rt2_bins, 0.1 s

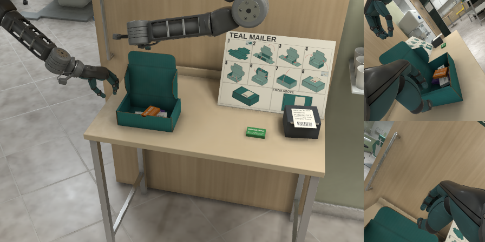R 130 -119 1101, 44 11 -89, 88 14 45, 21, tips 16 32 123, 21 65 124, 4 70 125, -13 69 122. L 30 19 918, 23 -23 -94, -48 82 -32, 29, tips 15 -26 124, 21 -69 126, 4 -71 125, -13 -70 121. Base. Camera -1163 -775 1807, 75 31 -59, 38 -93 -1

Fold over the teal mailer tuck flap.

0 128 130 128 127 127 127 178 128 128 128 128 128 128 128 127 129 128 128 128 122 125 124 143 116 113 177 128 131 128 128 128 128 128 128 128 128 128 128 128 128 128
